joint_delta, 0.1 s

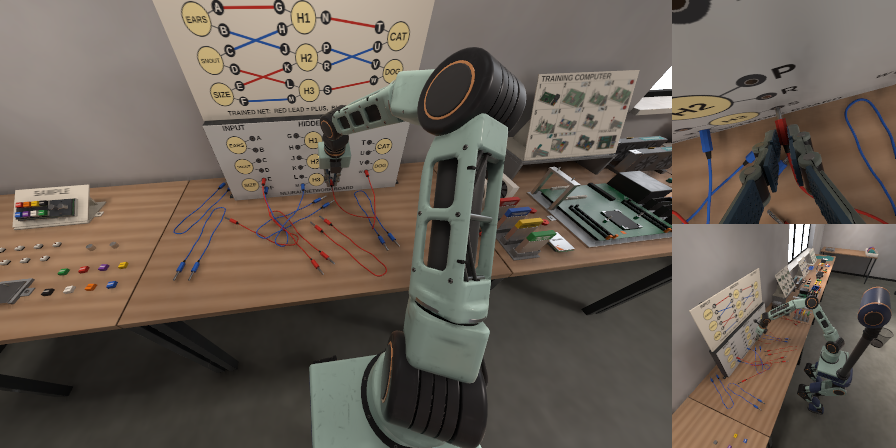R joints 22 40 41 89 -42 41 34, 676 54 89, 38 2 -92, 1 -100 -1, 12. Torso joints 237. Base. Head -7 47. Camera -2 125 593, 67 -9 -73, -13 -99 0

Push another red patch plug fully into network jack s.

R489514492477493499499488 B500500500 E500500
